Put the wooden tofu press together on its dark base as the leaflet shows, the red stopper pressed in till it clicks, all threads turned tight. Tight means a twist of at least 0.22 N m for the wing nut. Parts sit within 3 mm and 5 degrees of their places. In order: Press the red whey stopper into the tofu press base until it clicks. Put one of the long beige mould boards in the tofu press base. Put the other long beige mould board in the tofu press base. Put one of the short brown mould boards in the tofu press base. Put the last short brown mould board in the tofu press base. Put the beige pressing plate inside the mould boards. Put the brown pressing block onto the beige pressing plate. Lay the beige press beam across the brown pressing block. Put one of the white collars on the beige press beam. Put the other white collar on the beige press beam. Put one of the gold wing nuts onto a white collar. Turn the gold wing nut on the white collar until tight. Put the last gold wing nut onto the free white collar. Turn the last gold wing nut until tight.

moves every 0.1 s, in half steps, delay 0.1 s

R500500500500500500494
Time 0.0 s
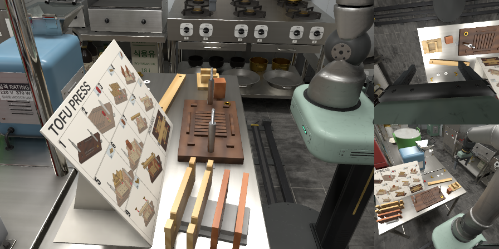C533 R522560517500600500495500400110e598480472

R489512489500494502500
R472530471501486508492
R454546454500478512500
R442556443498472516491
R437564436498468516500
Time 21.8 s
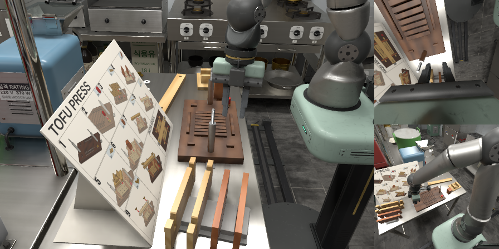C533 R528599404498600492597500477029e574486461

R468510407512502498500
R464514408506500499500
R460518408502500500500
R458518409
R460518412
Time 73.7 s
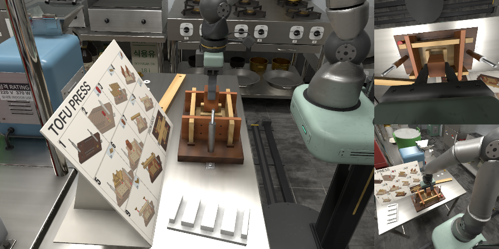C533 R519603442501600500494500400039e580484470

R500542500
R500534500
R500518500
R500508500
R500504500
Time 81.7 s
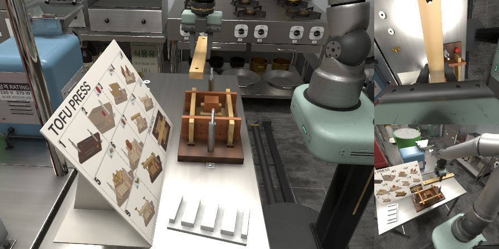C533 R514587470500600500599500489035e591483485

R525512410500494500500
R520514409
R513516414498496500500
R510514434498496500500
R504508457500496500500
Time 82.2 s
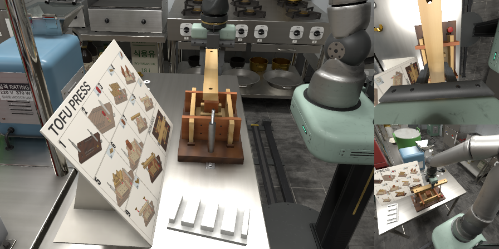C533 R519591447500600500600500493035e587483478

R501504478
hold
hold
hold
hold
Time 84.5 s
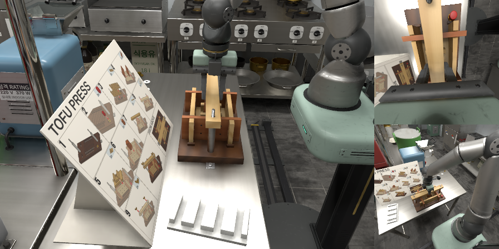C533 R519605442500600500600500495035e576487481

R500504500500500500517
hold
hold
hold
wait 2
R500472500
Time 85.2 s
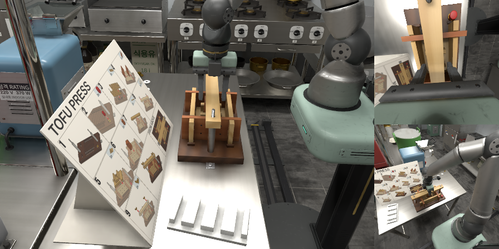C533 R519605442500600500600500495052e576488481

R497446504e538484497
R483446524500502500500e531490508
R466462547
R450480567500502500500
R444496580500504500497
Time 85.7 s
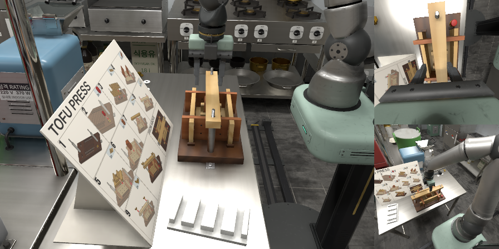C533 R514594449500600500600500494052e582486484

R438504585
R439504587500502500500
R439504587
R438504585502504500500
R440504584502504500500
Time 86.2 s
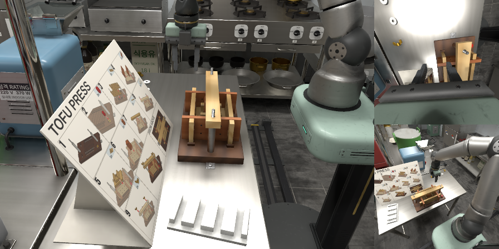C533 R498595473500600499600500491049e573494497

R440504582500504502497
R438510585e466544545
R440520582500502500500e461550543
R444536578502504500500e459554538
R447548573e456556532
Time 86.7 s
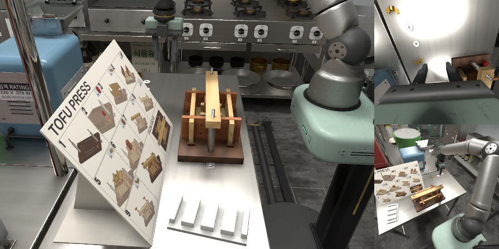C533 R481598497500600499599499488046e563507509

R449556571500502502500
R450560567500502502500
R452560565500504502497
R455556558500504502497
R466542545
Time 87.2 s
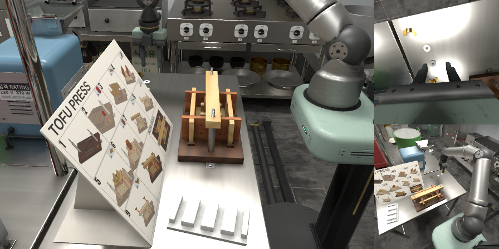C533 R468614516500600499599500485043e551525516

R478528529
R490514513
R497504504
hold
hold
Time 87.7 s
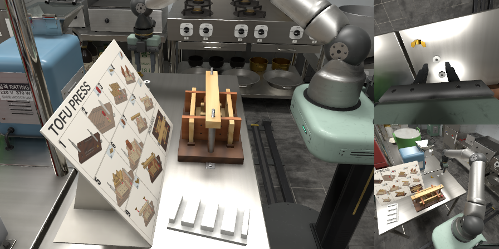C533 R464619522500600500599500485043e549529517

R500520498
R500540498
R500546500
R500542500
R500534498
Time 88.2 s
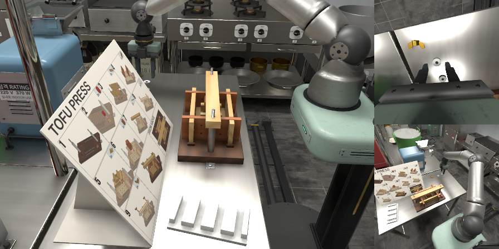C533 R464627522500600500599500485043e547533517

R500526500
R500512502
R500504500
hold
hold
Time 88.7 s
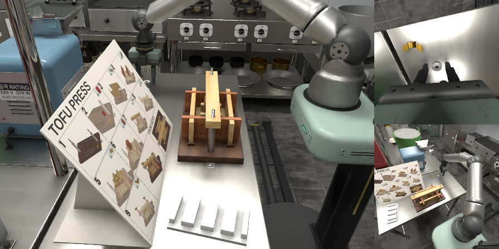C533 R463632521500600500599500485043e546535518

R500500500500500500460
R500500500500500500460
R500500500500500500468
hold
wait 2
R504476497
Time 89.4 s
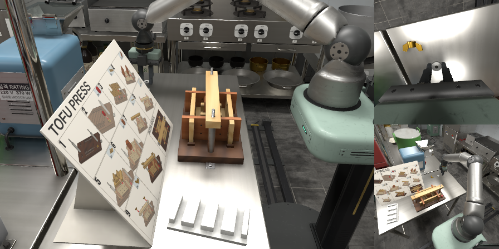C533 R463632521500600500599500485024e546535518

R511450492e518470500
R531436476e532448498
R549436459e543430492
R560436450e551424485
R564438447500500498500e554426481
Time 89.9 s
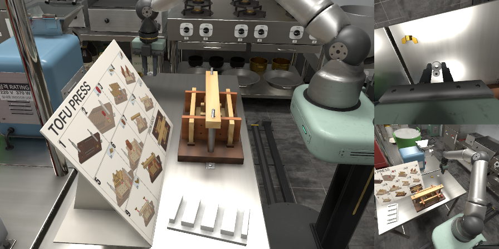C533 R471618515499600500599501485024e556519516

R567442445
R569446443
R573454440
R575458440
R575460438
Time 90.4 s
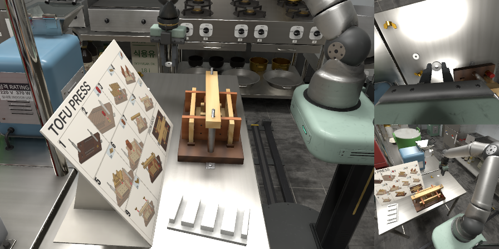C533 R490603499499600501599501485024e572500507

R575462438
R575462438
R575462438
R573464440e565456441
R565466445
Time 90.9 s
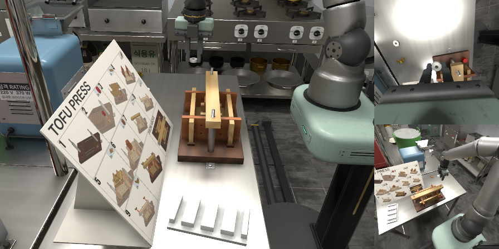C533 R511592482499600501599501484024e590485490

R551474457
R534482469
R516490486
hold
hold
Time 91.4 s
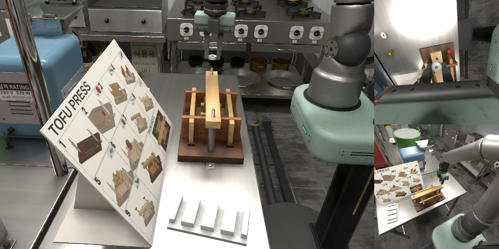C533 R521587473500600500599500484024e598481479

hold
hold
hold
R500526500
R500550498
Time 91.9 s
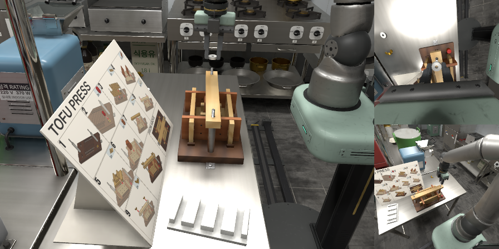C533 R521589473500600500599500484024e596481481

R500544498
R500526500
R502522500
R500524500
R500518500
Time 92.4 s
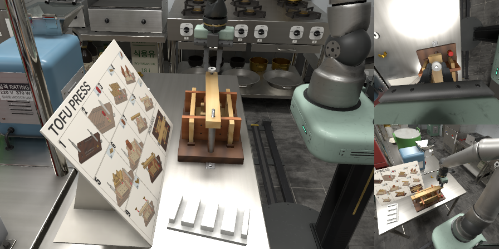C533 R521599473500600500599500485024e591484487

R500512500
hold
hold
R500504500500500500514
hold
hold
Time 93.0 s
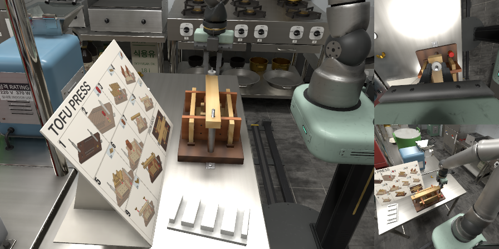C533 R521600473500600500599500484038e590485488

hold
hold
hold
R500476500
R494454503
R468454518
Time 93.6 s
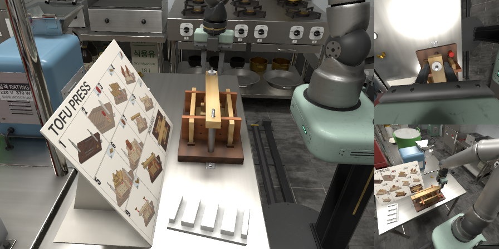C533 R521597473500600500599500484038e593483485

R438468534
R421484545
R417494547500500500503
R413500548e437546557
R413502548
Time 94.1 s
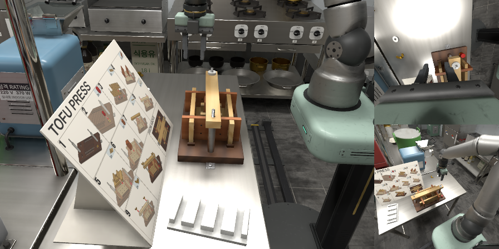C533 R502590484500600500599500484041e580492499

R415510547
R417520545
R425538542
R434556537500500502503
R442570532
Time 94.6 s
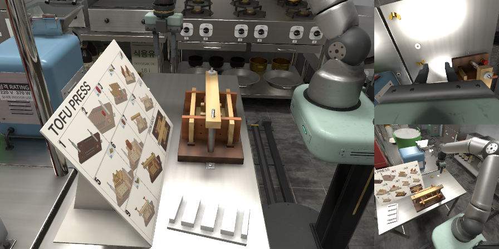C533 R480597497501600500599499484041e562507508

R445576529
R451574527
R457566524
R466550519e467548510
R478534513e479534509
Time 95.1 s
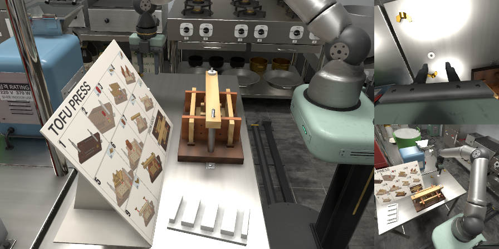C533 R467616504500600499599500484044e549523512

R491518505
hold
hold
hold
R498518500
